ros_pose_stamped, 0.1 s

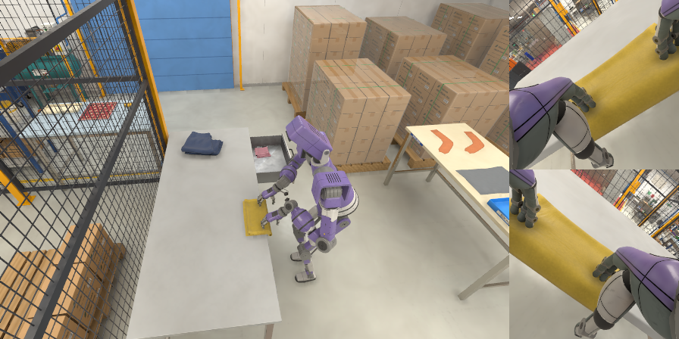R 348 -88 819, 6 1 -100, 99 8 6, 81, tips 15 -1 124, 21 94 126, 4 95 125, -12 95 122. L 346 86 820, 6 0 -100, -100 -1 -6, 80, tips 15 1 125, 21 -94 126, 4 -94 126, -13 -95 122. Base. Camera 565 1112 2262, -8 -73 -68, -99 10 1
right_pose: {position: {x: 0.3482, y: -0.0877, z: 0.8193}, orientation: {x: 0.677, y: 0.735, z: 0.025, w: 0.021}}
right_gripper: {position: 0.0807}
right_thumb: {thumb_x: 0.0153, thumb_y: -0.0012, thumb_z: 0.1242}
right_index: {index_x: 0.0210, index_y: 0.0943, index_z: 0.1258}
right_middle: {middle_x: 0.0040, middle_y: 0.0947, middle_z: 0.1254}
right_ring: {ring_x: -0.0122, ring_y: 0.0952, ring_z: 0.1219}
left_pose: {position: {x: 0.3464, y: 0.0860, z: 0.8195}, orientation: {x: -0.709, y: 0.705, z: -0.020, w: 0.023}}
left_gripper: {position: 0.0802}
left_thumb: {thumb_x: 0.0149, thumb_y: 0.0010, thumb_z: 0.1246}
left_index: {index_x: 0.0213, index_y: -0.0940, index_z: 0.1258}
left_middle: {middle_x: 0.0042, middle_y: -0.0943, middle_z: 0.1255}
left_ring: {ring_x: -0.0127, ring_y: -0.0952, ring_z: 0.1219}
base: {forward: 0.0000, left: 0.0000, turn_left: 0.000}

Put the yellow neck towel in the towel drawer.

right_pose: {position: {x: 0.3474, y: -0.0887, z: 0.8203}, orientation: {x: 0.680, y: 0.732, z: 0.027, w: 0.025}}
right_gripper: {position: 0.0783}
right_thumb: {thumb_x: 0.0155, thumb_y: -0.0013, thumb_z: 0.1242}
right_index: {index_x: 0.0208, index_y: 0.0915, index_z: 0.1262}
right_middle: {middle_x: 0.0030, middle_y: 0.0919, middle_z: 0.1255}
right_ring: {ring_x: -0.0117, ring_y: 0.0945, ring_z: 0.1209}
left_pose: {position: {x: 0.3445, y: 0.0870, z: 0.8205}, orientation: {x: -0.709, y: 0.705, z: -0.023, w: 0.026}}
left_gripper: {position: 0.0781}
left_thumb: {thumb_x: 0.0150, thumb_y: 0.0003, thumb_z: 0.1246}
left_index: {index_x: 0.0205, index_y: -0.0922, index_z: 0.1255}
left_middle: {middle_x: 0.0033, middle_y: -0.0921, middle_z: 0.1253}
left_ring: {ring_x: -0.0127, ring_y: -0.0947, ring_z: 0.1219}
base: {forward: -0.0001, left: -0.0001, turn_left: 0.000}
